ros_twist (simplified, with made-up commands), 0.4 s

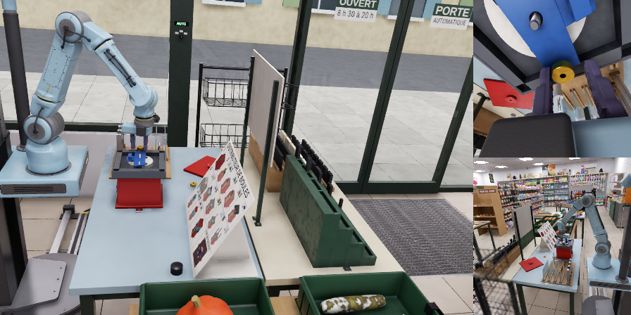R 428 -132 986, 0 0 -100, -96 29 0, 36. Base. Camera 433 -1578 1625, 22 88 -42, 98 -20 9

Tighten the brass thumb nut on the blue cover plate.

twist: {linear: {x: 0.000, y: 0.000, z: 0.000}, angular: {x: 0.00, y: 0.00, z: 0.00}}
gripper: {position: 0.001}
cmd_vel: {linear: {x: 0.000, y: 0.000}, angular: {z: 0.000}}
